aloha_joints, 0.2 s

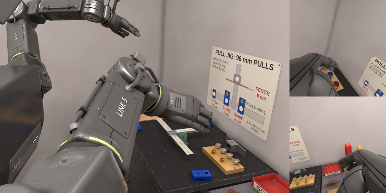R joints 102 50 -81 128 59 -63 120, 493 -37 340, 20 72 -66, 97 -25 3, 81, tips 13 -10 103, 18 89 104, 3 90 105, -11 90 102, -24 88 86. L joints 35 133 -6 128 77 -71 145, 404 444 476, 83 3 -56, 3 -100 0, 81, tips 13 11 103, 20 -89 104, 5 -90 105, -9 -33 59, -18 -32 54. Torso joints 783. Base. Camera 368 -547 561, 7 94 -33, 100 -6 2
[0.603, 2.319, -0.113, 2.233, 1.349, -1.233, 2.529, 1.00, 0.013, 0.011, 0.103, 0.020, -0.089, 0.104, 0.005, -0.090, 0.105, -0.009, -0.033, 0.059, -0.018, -0.032, 0.054, 1.779, 0.870, -1.420, 2.240, 1.025, -1.092, 2.091, 1.00, 0.013, -0.010, 0.103, 0.018, 0.089, 0.104, 0.003, 0.090, 0.105, -0.011, 0.090, 0.102, -0.024, 0.088, 0.086, 0.783, 0.000, 0.000, 0.000]

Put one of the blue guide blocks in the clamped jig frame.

[0.603, 2.318, -0.114, 2.234, 1.347, -1.232, 2.531, 1.00, 0.013, 0.010, 0.103, 0.020, -0.089, 0.104, 0.005, -0.090, 0.105, -0.009, -0.034, 0.055, -0.018, -0.033, 0.050, 1.778, 0.870, -1.420, 2.240, 1.025, -1.092, 2.091, 1.00, 0.013, -0.010, 0.103, 0.018, 0.089, 0.104, 0.003, 0.090, 0.105, -0.011, 0.090, 0.102, -0.024, 0.088, 0.086, 0.783, 0.000, 0.000, 0.000]
